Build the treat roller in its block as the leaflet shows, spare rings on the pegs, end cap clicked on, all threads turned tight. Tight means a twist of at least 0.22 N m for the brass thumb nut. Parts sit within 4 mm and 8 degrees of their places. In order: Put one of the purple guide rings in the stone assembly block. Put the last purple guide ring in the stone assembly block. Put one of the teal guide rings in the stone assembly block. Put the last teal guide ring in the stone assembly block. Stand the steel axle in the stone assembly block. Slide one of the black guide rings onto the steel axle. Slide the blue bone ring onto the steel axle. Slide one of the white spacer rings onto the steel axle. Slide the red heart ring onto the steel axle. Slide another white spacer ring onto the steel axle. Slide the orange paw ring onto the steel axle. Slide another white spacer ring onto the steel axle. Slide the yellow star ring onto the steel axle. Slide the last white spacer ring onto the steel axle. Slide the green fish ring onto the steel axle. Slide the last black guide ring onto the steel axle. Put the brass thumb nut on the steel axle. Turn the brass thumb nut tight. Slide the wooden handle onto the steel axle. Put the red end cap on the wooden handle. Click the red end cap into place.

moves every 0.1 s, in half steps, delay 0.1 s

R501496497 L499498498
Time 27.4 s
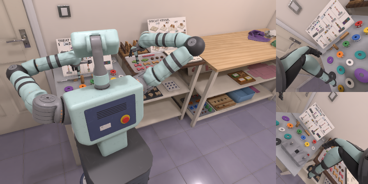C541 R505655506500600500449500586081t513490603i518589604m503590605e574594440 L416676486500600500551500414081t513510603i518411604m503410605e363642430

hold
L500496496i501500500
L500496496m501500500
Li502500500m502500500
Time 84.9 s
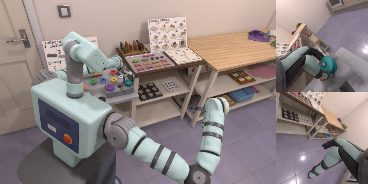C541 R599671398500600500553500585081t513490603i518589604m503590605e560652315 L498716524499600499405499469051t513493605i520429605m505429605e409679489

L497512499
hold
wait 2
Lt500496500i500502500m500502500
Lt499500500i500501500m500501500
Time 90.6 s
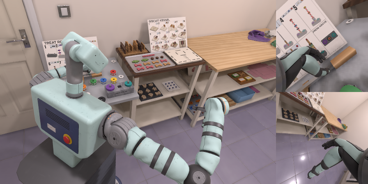C541 R599670398500600500553500585081t513490603i518589604m503590605e560652315 L416725557512598515540509409028t513481604i520440605m505441605e364685478

L500532500
L500534500
L497528499
L499514498
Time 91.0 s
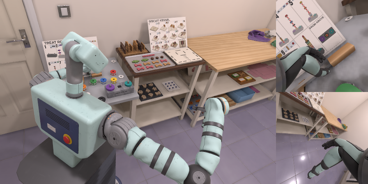C541 R599670398500600500553500585081t513490603i518589604m503590605e560652315 L416731558512598515540509409028t513481604i520440605m505441605e365688477

L499502498
hold
hold
Lt500495500i500505500m500504500
hold
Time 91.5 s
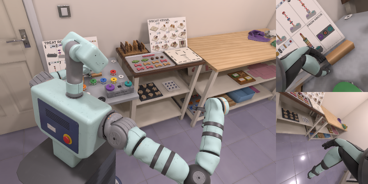C541 R599670398500600500553500585081t513490603i518589604m503590605e560652315 L416733558512598515540509409028t513481604i520440605m505441605e366688477

hold
Lt500496500i500505500m500504500
Li500505500m500504500
Lt500497500i500505500
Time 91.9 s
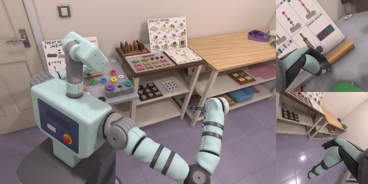C541 R599670398500600500553500585081t513490603i518589604m503590605e560652315 L416733558512598515540509409017t513476604i520446605m505446605e366688477

Lt499496500i500505500m500504500
Lm500504500
Lt500496500i500500499
Lt500498499i500502499m501500500
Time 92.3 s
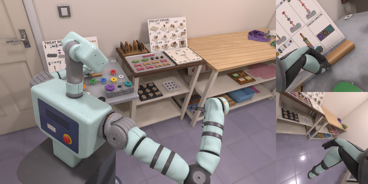C541 R599670398500600500553500585081t513490603i518589604m503590605e560652315 L416733558512598515540509409010t513473605i520450606m505450605e366688477

Lt501492497i499505498m500502498
Lt501486495i498509497m500505497
Lt502485495m499506497
hold
L499490498
L499480498i499509497
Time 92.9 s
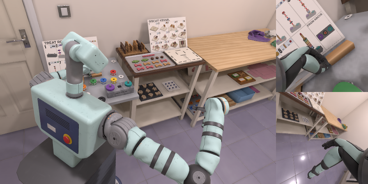C541 R599670398500600500553500585081t513490603i518589604m503590605e560652315 L416733558512598515540509409008t513471604i520451605m505451604e366688477

L499462498e496484509
L501442497501500502500e496478514
L511434492502506508500
L527442483504516516500
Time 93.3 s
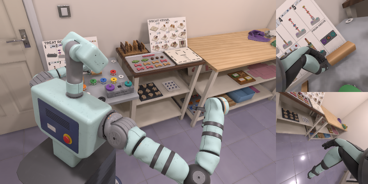C541 R599670398500600500553500585081t513490603i518589604m503590605e560652315 L417725557511598515539510408007t513471604i520451605m505451604e364686478

L538454477506522524500
L541460475508524527500
L543464474508526527500
L543466474508526527500
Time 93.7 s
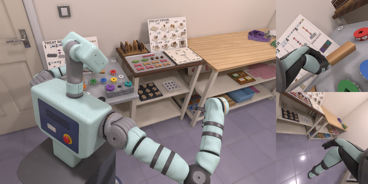C541 R599671398500600500553500585081t513490603i518589604m503590605e560652315 L425715553496598520520520404007t513471604i520452605m505451604e367683481

L540466473508526527500
L540466473507526526500
L542466472507524526500e525488516
L542466472508524527500
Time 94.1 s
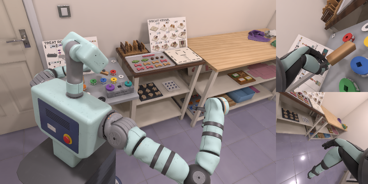C541 R599670398500600500553500585081t513490603i518589604m503590605e560652315 L434709548480594527496527404007t513471604i520452605m505451604e372682484

L540466473508526527500
L540468473507526526500
L540466473507524526500
L540466473510524526500
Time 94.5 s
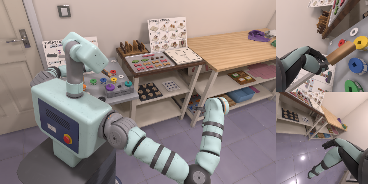C541 R599671398500600500553500585081t513490603i518589604m503590605e560652315 L443702543467587538472530409007t513471604i520452605m505451604e377680487

L540468473508526527500
L540468473508526527500
L540468473508526527500e530480513
L539468472507526526500e530480513
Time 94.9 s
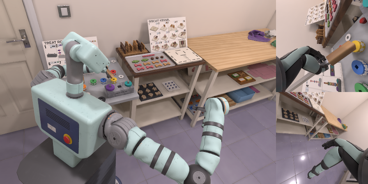C541 R599671398500600500553500585081t513490603i518589604m503590605e560652315 L452695538458576551449527418007t513471604i520452605m505451604e384678489

L539472472507524526500e529482511
L539476472507524526500
L540480473507526526500
L539486472508526527500
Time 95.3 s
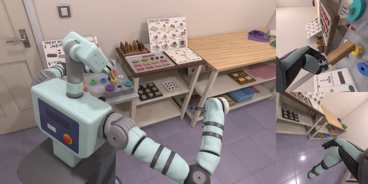C541 R599671398500600500553500585081t513490603i518589604m503590605e560652315 L461690532455563563430518431007t513471604i520452605m505451604e390674492

L539490472510524526500
L539492472509524525500
L539496472507526526500
L539502472508526527500e531482506
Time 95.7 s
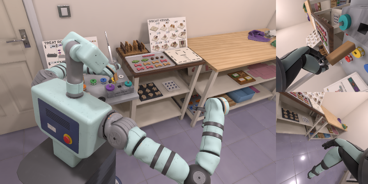C541 R599671398500600500553500585081t513490603i518589604m503590605e560652315 L471688527456549575416506447007t513471604i520451605m505451604e397672493

L539506472508524527500e532482505
L537510473507524526500
L532510476505522522500
L524508482504516516500
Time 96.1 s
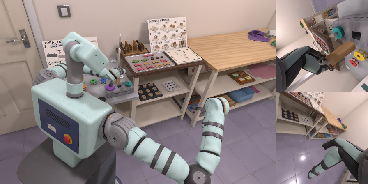C541 R599671398500600500553500585081t513490603i518589604m503590605e560652315 L480691522462536585408490463007t513471604i520451605m505451604e404669494

L516504487503510510500
L505500493500506504500
hold
hold
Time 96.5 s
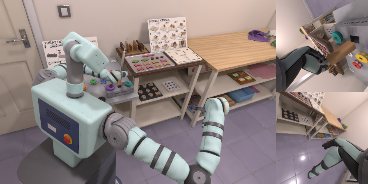C541 R599671398500600500553500585081t513490603i518589604m503590605e560652315 L484692520466532588406484470007t513471604i520451605m505451604e407668494

hold
hold
L498510501498496496500
L498522501497494495500
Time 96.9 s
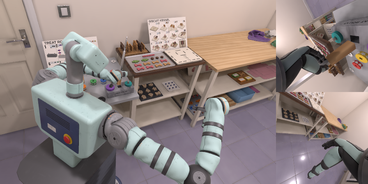C541 R599671398500600500553500585081t513490603i518589604m503590605e560652315 L484692520466533588406484469007t513471604i520451605m505451604e406668494

L497526499500496496500
L497520499
L498510501506500494500
L500502500513500491500
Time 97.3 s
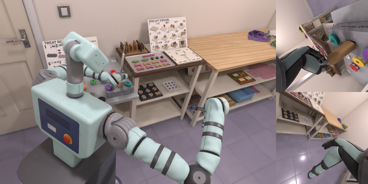C541 R599671398500600500553500585081t513490603i518589604m503590605e560652315 L484698520464534587407487467007t513471604i520451605m505451604e407672493

L497500495518500488500
L493500488520500487500e500514496
L489500483520500487500e499514494
L489502483518500488500
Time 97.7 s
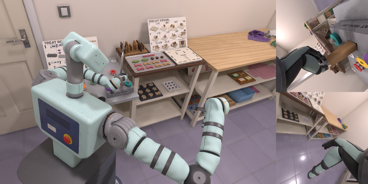C541 R599671398500600500553500585081t513490603i518589604m503590605e560652315 L484698519467524591406500466007t513471604i520452605m505450604e406675492

L491504487516500491500
L492506489512500493500
hold
hold
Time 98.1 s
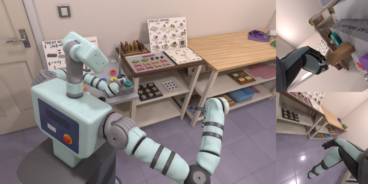C541 R599671398500600500553500585081t513490603i518589604m503590605e560652315 L482700516468517593406509466007t513471604i520452605m505450604e405679490

hold
L497508499
L497518499499500503500
L497522499497500504500
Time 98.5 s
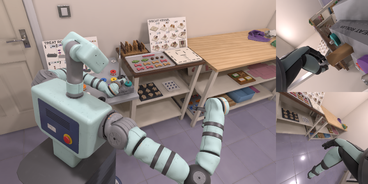C541 R599671398500600500553500585081t513490603i518589604m503590605e560652315 L482702516468517593406509466007t513471604i520452605m505450604e405679490

L497524499496500502500
L497524499496500502500
L497520499496500502500
L496510497
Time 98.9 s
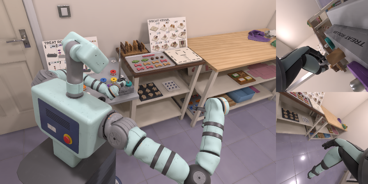C541 R599671398500600500553500585081t513490603i518589604m503590605e560652315 L482708517468518593406506466007t513471604i520452605m505451604e406681489

Lm500504498
hold
hold
L498498501t501489496i498506498m500503499
Lt500496499i499502500m500501500
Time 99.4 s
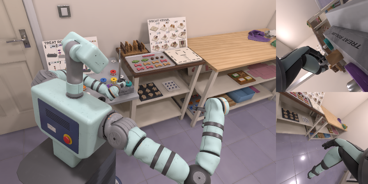C541 R599671398500600500553500585081t513490603i518589604m503590605e560652315 L482709516468519593406505466007t513471604i520452605m505450604e406682488

Lt500501500i500499500m500499500
Lt500501500i501499500m500499500
Lt501502500i501498500m500498500
Lt501502500i500497500m500497500
Lt501506500i500493500m500494500
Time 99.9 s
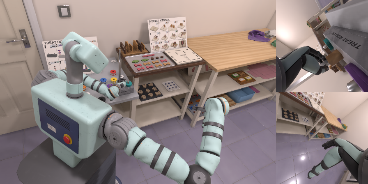C541 R599671398500600500553500585081t513490603i518589604m503590605e560652315 L482709516468519593406505466011t512473604i521450605m505449604e406682488

Lt500511500i500488500m500488501
Li500489500m500490501
hold
hold
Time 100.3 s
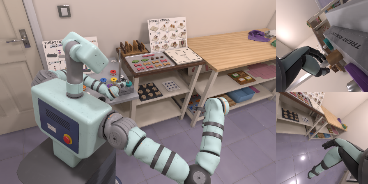C541 R599671398500600500553500585081t513490603i518589604m503590605e560652315 L482709516468519593406505466030t513482604i521440606m505439605e406682488

hold
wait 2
L498496496
L502494487e511500499
L505490477e516504496
